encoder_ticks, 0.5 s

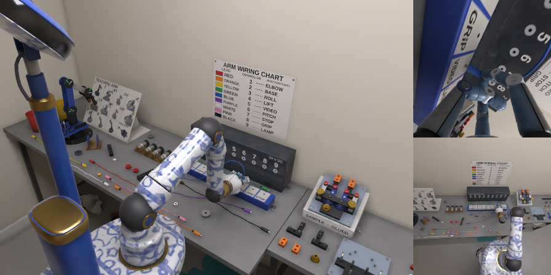R joints 6 57 3 119 -7 -66 1, 658 -3 879, 94 6 -33, 34 -4 94, 15, tips 0 28 102, 7 5 144, -8 6 144. Torso joints 570. Base. Camera -380 -597 1841, 67 52 -53, 62 -79 1
2114,2698,2083,3399,1967,1297,2062,15,0,28,102,7,5,144,-8,6,144,570,0,0,2048

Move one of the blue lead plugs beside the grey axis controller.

2112,2706,2083,3391,1969,1301,2062,1,0,28,102,-5,0,136,3,1,137,570,0,0,2048
